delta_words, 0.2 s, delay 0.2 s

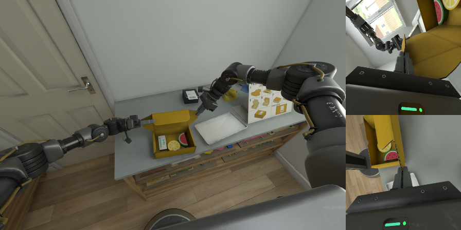R 148 519 514, -50 86 -10, -22 -1 98, 2. L -109 502 434, 98 0 17, -11 75 65, 2. Base. Head -11 46. Camera 1519, 0 72 69, 100 0 0

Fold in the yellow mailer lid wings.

R down 1 tipaway 0 close 2 L right 2 up 3 near 1 tipnear 6 tipright 1 open 19 B500500500
